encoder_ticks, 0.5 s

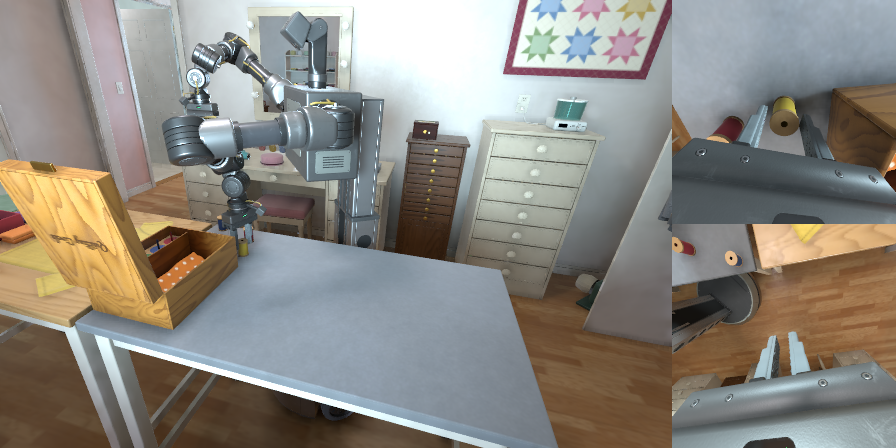R joints 138 42 -122 124 -73 29 107, 429 -300 332, 0 1 -100, 87 -50 0, 15. L joints 89 11 -119 128 -67 -17 151, 341 121 45, -1 0 -100, 79 62 0, 47. Torso joints 778. Base. Camera 375 1159 590, -30 -85 -42, -95 32 3
3612,2529,662,3462,1220,2382,3264,15,3065,2177,695,3503,1289,1849,3768,47,778,0,0,2048

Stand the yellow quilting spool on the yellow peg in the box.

3612,2529,662,3462,1220,2382,3264,15,3063,2182,696,3505,1292,1844,3765,37,778,0,0,2048
